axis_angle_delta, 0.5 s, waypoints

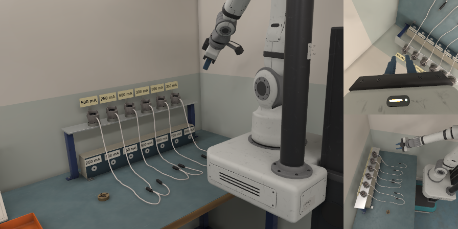R 475 -132 410, 68 -25 -69, -29 77 -57, 26. Camera -422 754 545, 77 -59 -26, -62 -78 -6

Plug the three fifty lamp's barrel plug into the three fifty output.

position: 1.5 -0.7 -1.1; rotation: 0.91 -0.34 -0.23 33.5
